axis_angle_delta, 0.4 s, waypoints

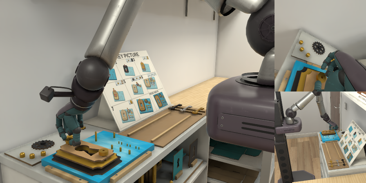R 536 117 48, 0 0 -100, 96 -27 0, 18, tips 17 23 107, 17 70 108, 6 44 74, -10 40 66, -21 39 60. Base. Camera 7 582 346, 53 -82 -22, -84 -55 0

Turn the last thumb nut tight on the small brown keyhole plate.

position: -0.3 0.1 -0.1; rotation: 0.00 0.00 1.00 67.2; gripper: 1.8; thumb: -0.1 0.0 0.0; index: 0.0 0.1 0.0; middle: 0.0 0.0 0.0; ring: 0.0 0.0 0.0; little: -0.1 0.0 0.0
base: 0.0 0.0 0.0
